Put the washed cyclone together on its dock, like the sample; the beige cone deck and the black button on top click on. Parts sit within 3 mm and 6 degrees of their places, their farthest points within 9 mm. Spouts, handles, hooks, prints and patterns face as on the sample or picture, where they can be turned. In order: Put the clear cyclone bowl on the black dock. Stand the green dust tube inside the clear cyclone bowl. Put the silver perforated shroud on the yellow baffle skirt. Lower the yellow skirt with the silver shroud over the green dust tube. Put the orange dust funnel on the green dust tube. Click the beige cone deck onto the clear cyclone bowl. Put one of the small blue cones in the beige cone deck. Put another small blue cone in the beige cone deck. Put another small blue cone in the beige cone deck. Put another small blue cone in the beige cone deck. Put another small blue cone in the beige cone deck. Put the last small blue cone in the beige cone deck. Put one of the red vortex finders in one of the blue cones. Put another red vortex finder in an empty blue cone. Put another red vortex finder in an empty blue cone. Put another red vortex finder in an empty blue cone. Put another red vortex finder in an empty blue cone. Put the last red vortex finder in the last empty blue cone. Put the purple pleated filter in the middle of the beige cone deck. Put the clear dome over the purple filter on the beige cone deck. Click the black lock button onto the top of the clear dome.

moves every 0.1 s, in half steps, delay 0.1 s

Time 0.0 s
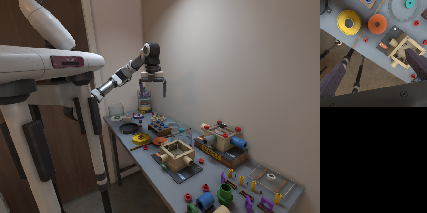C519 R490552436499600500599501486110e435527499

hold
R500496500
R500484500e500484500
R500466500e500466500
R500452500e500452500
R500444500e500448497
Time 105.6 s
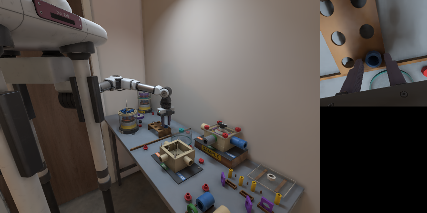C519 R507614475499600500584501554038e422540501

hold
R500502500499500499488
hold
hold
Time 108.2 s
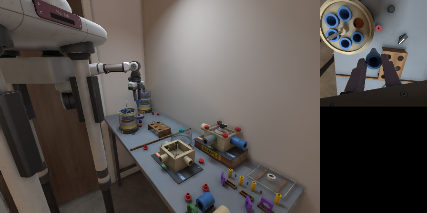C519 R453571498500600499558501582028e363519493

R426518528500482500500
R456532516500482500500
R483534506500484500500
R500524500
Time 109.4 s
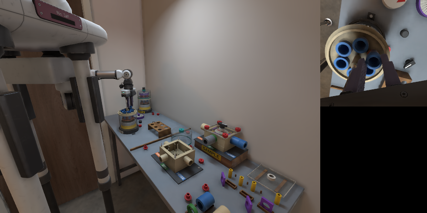C519 R443587501499600498546502589028e353528490

R500520500
hold
R500504500
hold
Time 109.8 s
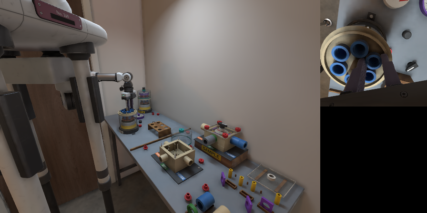C519 R443590501499600498546502589028e353529491

hold
R500500500500500500503
hold
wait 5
R500492500
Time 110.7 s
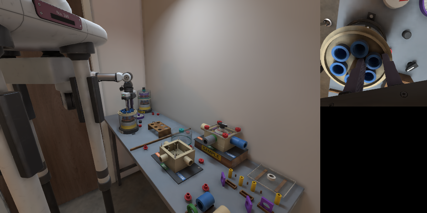C519 R443590501499600498546502589031e353529491

R501482501
R501472504
R501466504
R501462501
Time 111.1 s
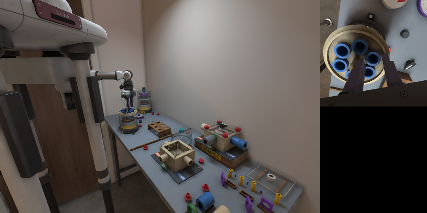C519 R443585501499600498546502589031e353526490

R506464500
R528474494500506500500
R553490485500512500495
R573506459500516500500
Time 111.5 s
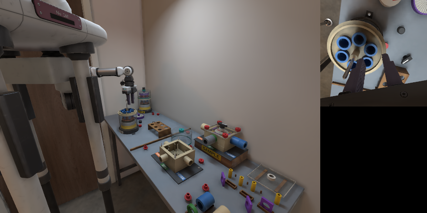C519 R448580500499600498549502587031e359523492

R578518434500516500500
R576528415500516500500
R569534408500516500500
R562540407500518497500
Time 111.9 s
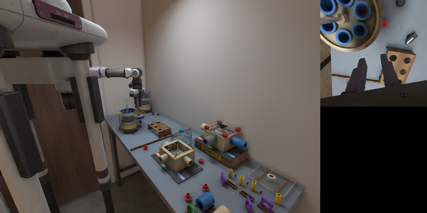C519 R464585484498600499559502581026e375523499

R555542406500518497500
R548546402499516499500
R541548400500516500500
R531552399500516500500e588522510
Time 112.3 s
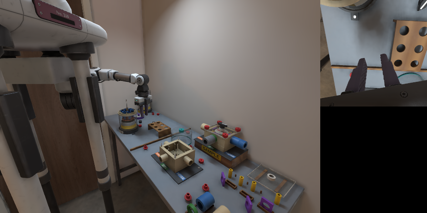C519 R474594464499600499568502573026e393526502

R522554396500516500500e588530507
R514556397499516499500
R505558399499518499500
R500558405499518499500
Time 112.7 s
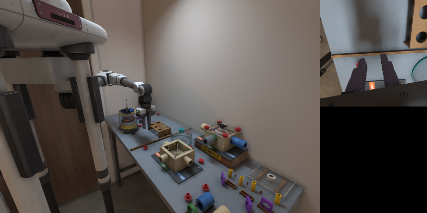C519 R477606443499600499576501565026e411532503

R494556417500518500500
R493548438500516500500
R494536463500514500500
R497520483
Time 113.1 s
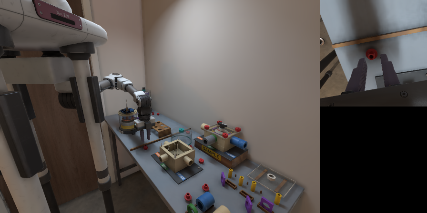C519 R476616430499600500583501555026e423537501

hold
hold
hold
R500514500
R500528500
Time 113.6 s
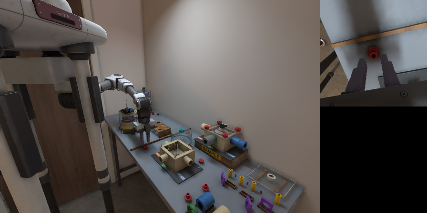C519 R476617429499600500584501554026e424538501

R500534500
R500528503
R499520501
R500512500
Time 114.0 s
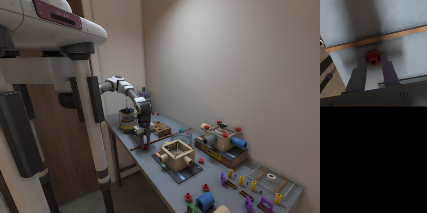C519 R475623429499600500584501554026e425541501

hold
hold
R500500500500500500484
hold
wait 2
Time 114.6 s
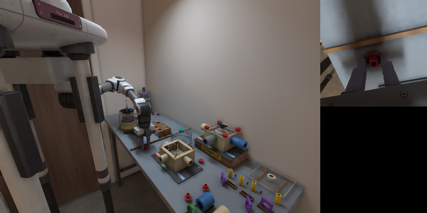C519 R475624429498600500584501554026e425542501

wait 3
R500500500500500500496
R500500500500500500505
hold
hold
R500486500
R499470504
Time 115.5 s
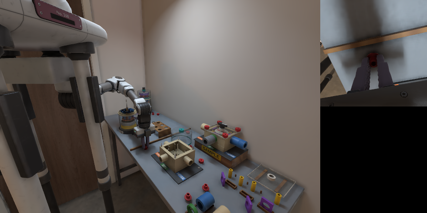C519 R475624429498600500584501554014e425541501

R488450524500502500500
R475436546
R463426564500504500500
R457424573500506500500
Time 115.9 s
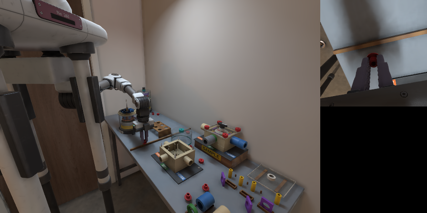C519 R472613436499600500585501553014e412532503

R455424579500506500500
R453426580500506500500e375468491
R452430581501506501500e378476485
R452434584501506501500
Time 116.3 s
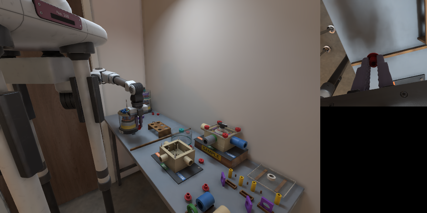C519 R463597451500600499587501550014e386525502

R451438589501506501500
R449442590500506500500
R446450593500506500500
R448460594500506500500
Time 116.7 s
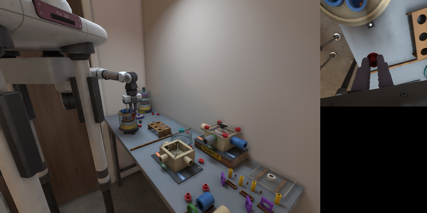C519 R453584470500600499589500546014e363523495

R453476586501506501500
R462492569501506501500
R478506540501506501500
R493512516
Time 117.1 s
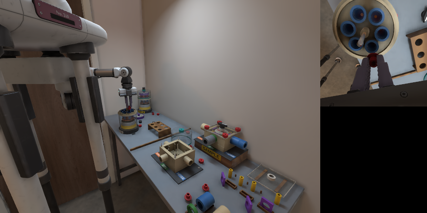C519 R444580486500600499591501542014e353526490

R501510501500502500500
R501504499
hold
hold
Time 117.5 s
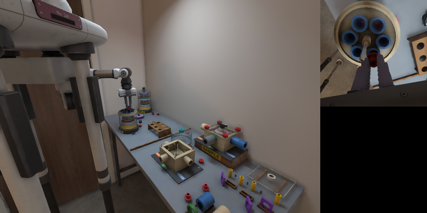C519 R443582486500600499591501541014e353527490

R500510500
R499520499
R499524499
R500520500
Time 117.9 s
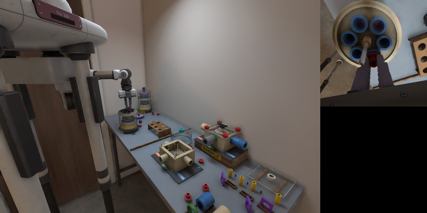C519 R443585486500600499591501541014e353528490

R500514500
R500510500
hold
hold
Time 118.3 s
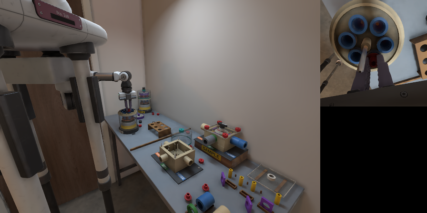C519 R443587486500600499591501541014e353529490

hold
hold
R501500501500500500510
R501502501500500500506
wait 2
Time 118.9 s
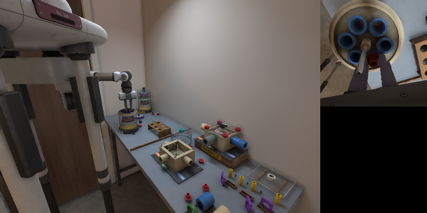C519 R444588486500600499591501541024e353529491

hold
hold
R500496500
R499482499
R503468500
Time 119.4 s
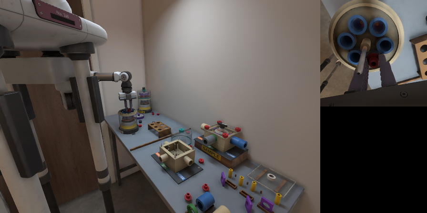C519 R444587486500600499591501541020e353529490

R527466509
R556474520501500501506
R576492545
R582510568503500500500
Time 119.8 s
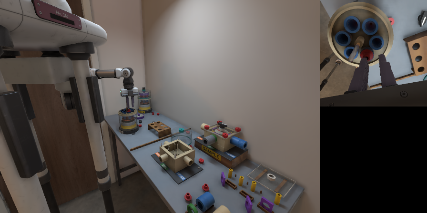C519 R451581489499600500591501541020e363525495

R581524583503500500500
R575532589503502500500
R569536592504502501500
R562538594
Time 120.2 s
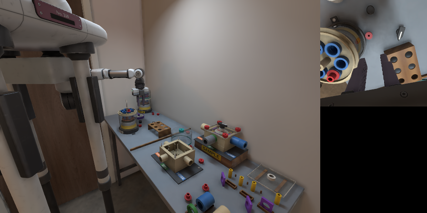C519 R467586506498600501592501540026e379528501

R555540598
R548544602503500500500
R540546605504500501500
R533546607
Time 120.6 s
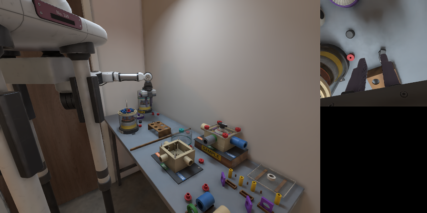C519 R478594526497600502592502540026e393533504

R523548609506502500500
R515548609
R505550605
R499548599503500500500
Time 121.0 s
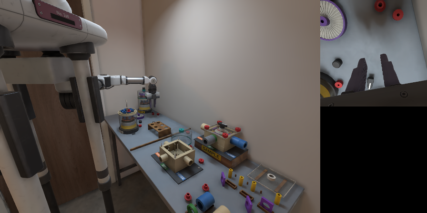C519 R482604548497600504592501539026e405540504

R493548588504500501500
R491544575
R491542555504502501500
R492536537
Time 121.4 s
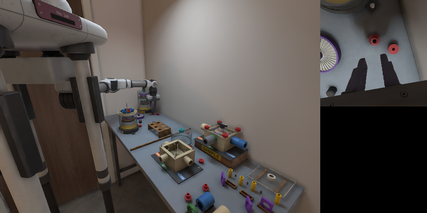C519 R481613564496600505592501539026e415546503

R496524518
R499508507503500500500
hold
hold
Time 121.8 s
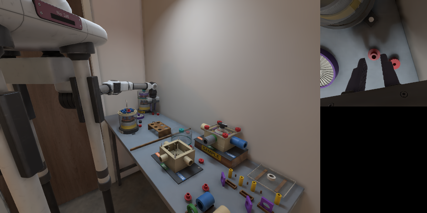C519 R481617568496600507592501539026e417547503

R500514500
R500530500
R499536499
R500530500
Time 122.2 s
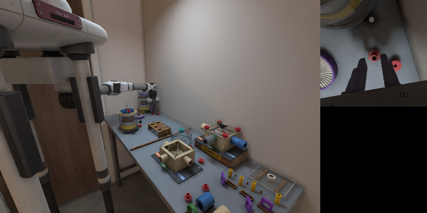C519 R481621568496600507592501539026e417550503

R500518500
R501512499
hold
hold
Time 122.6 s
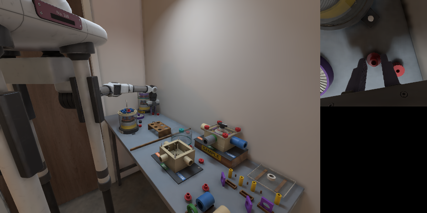C519 R481624567496600507592501539026e417551502

R500500500500500500484
hold
hold
hold
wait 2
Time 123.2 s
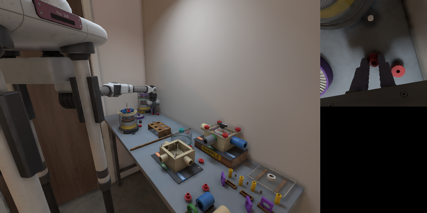C519 R481625567496600507592501539014e417551502

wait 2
R500486500
R497472497
R490458487
R481452473
